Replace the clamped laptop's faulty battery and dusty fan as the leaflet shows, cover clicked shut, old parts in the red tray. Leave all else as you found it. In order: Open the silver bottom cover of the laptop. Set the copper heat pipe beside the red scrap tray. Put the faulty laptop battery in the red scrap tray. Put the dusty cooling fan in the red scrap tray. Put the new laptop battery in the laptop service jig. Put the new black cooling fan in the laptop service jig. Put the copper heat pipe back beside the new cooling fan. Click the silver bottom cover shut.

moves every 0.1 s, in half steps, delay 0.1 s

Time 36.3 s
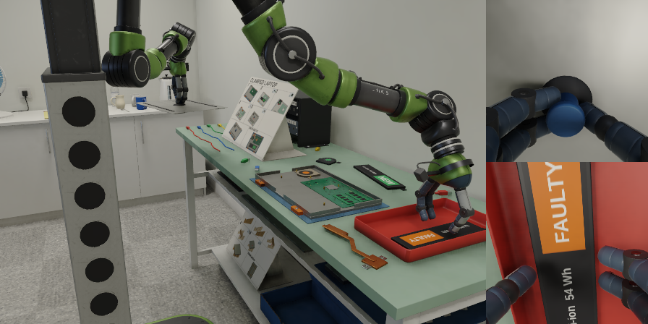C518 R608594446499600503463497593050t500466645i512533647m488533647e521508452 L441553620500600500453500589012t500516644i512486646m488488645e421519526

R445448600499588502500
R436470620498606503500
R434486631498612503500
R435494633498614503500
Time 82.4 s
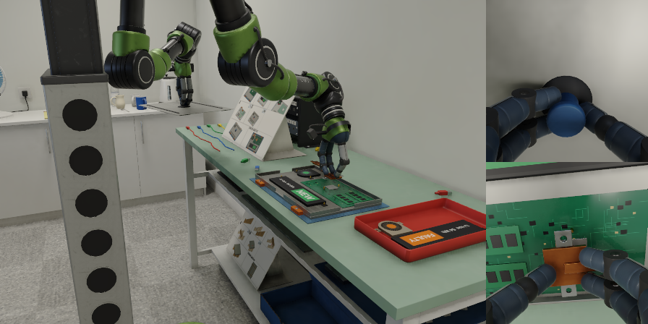C518 R565590515500600499461501592019t500483645i512518647m488518647e504513468 L447554610500600500454500589012t500516644i512487645m488488645e427519516

R499514502
hold
hold
hold
hold
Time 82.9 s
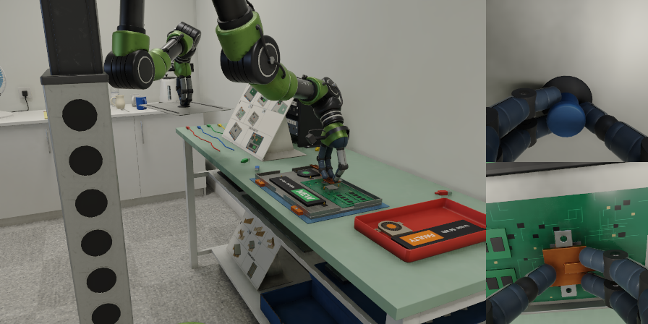C518 R565594517500600500462500592019t500483645i512518647m488518647e505511470 L447554610500600500454500589012t500516644i512487645m488488645e427519516

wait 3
R500500496503502502500
R500504496505502503500
R499508497
R499512497
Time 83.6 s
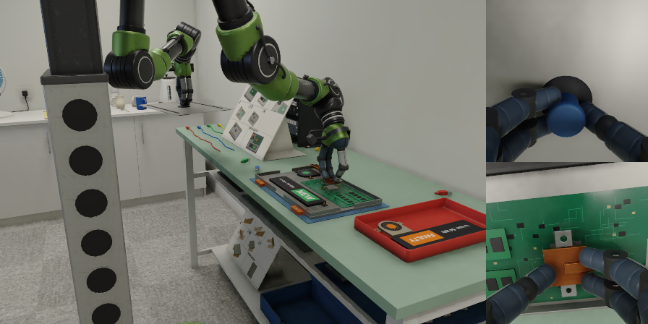C518 R565595517499600502462498593019t500483645i512518647m488518647e505511470 L447554610500600500454500589012t500516644i512487645m488488645e427519516

R498514499
R499514497
R498514499
R498512499
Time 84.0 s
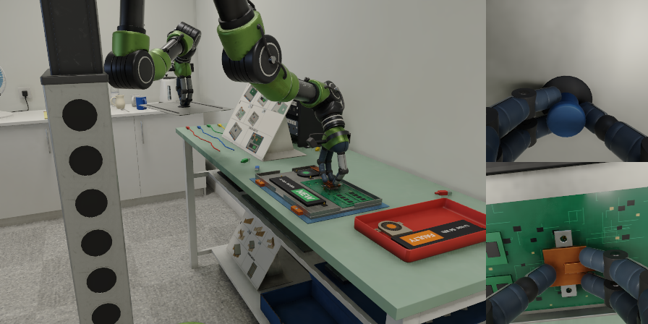C518 R565597517499600502462498593019t500483645i512518647m488518647e506511470 L447554610500600500454500589012t500516644i512487645m488488645e427519516

hold
R499504497
hold
hold
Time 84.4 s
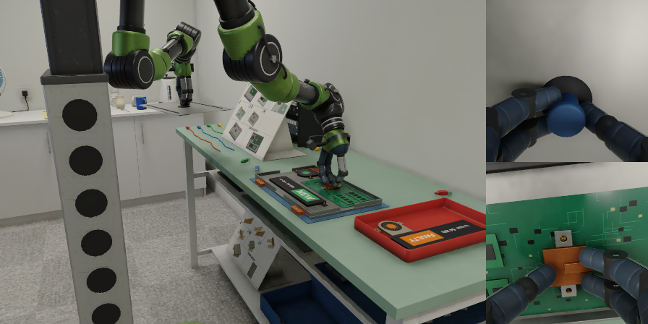C518 R565598517499600503462497593019t500483645i512518647m488518647e506511470 L447554610500600500454500589012t500516644i512487645m488488645e427519516

hold
Rt500525488i500478491m500479491
Rt500513494i500488495m500488495
Rt500499500i500500499m500500499
Rt500494501i500504500m500504500
Rt500492501i500505499m500505500
Rt500492501i500505500
Rt500494501i500502500m500502500
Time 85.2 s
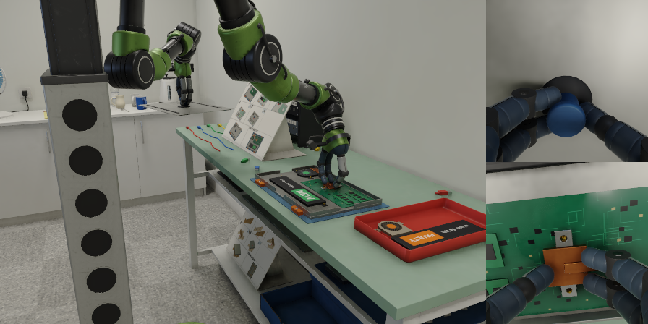C518 R565599517499600502462497593025t500479645i512521647m488521647e506511470 L447554610500600500454500589012t500516644i512487645m488488645e427519516

Rt500499500
R498494499t500501500 L506498494
R498484499 L516500488500502500500
R499464497 L541504477500504500500
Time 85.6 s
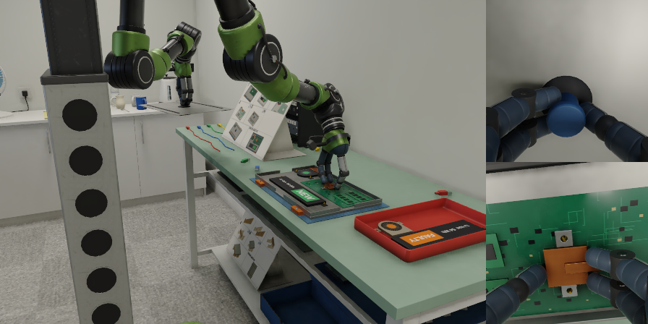C518 R565598517499600502462497593031t500475646i512523647m488523647e506511471 L448554610500600500454500589012t500516644i512487645m488488645e427519516

R499438495t500501500 L571508465500506500500
R497426473500490500500 L599512444500508500500
R491430435500472500500 L621514422500508500500
R488448396498456499500 L627516400501510498500
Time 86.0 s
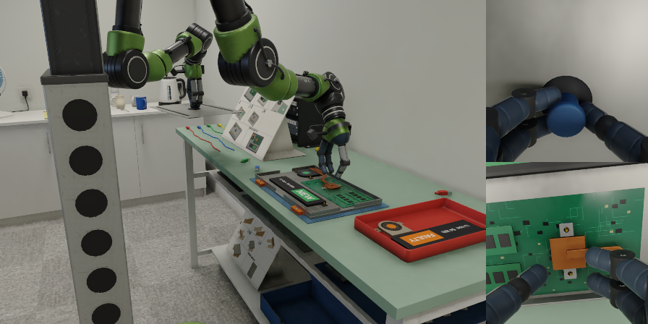C518 R565591516499600502462497592030t500476645i512523647m488523647e504513467 L457555606500600500457500590012t500516644i512487645m488488645e422519517

R485468369499446497500 L624516380499510497500
R484484359499440497500 L602516363499510497500
R483494357499438497500 L570518351498510499500
R483500357498438499500 L559518349498512499500
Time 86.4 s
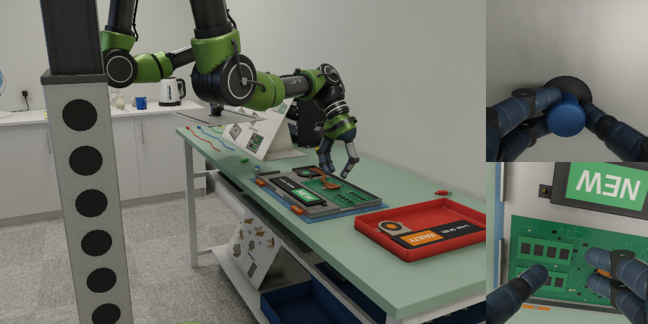C518 R563584496499600502435498576030t500476645i512523647m488523647e492520451 L479558585500600501462499593012t500516644i512487645m488488645e414518524

R483502357498438496500 L572520355498512499500
R483502357498438496500 L597520364498514496500
R482502358498438496500 L615520372499514495500
R484502364499440497500 L625520378497516494500
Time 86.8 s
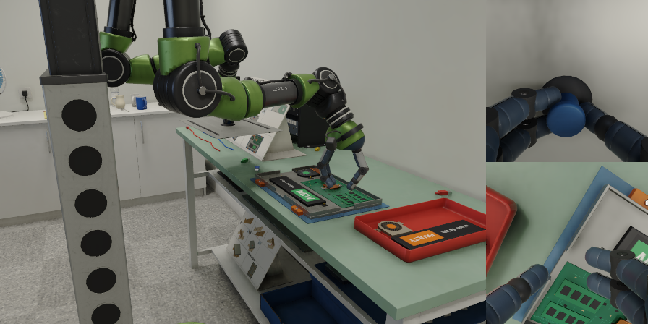C518 R560584473499600501413498549030t500476645i512523647m488523647e476522435 L491562562500600501469499595012t500516644i512487645m488488645e410519534

R486502372498444499500 L632522382498518492500
R488500392499452497500 L634524383498516492500
R491500419498464496500 L634528383498514492500
R492498449498478496500 L633532385
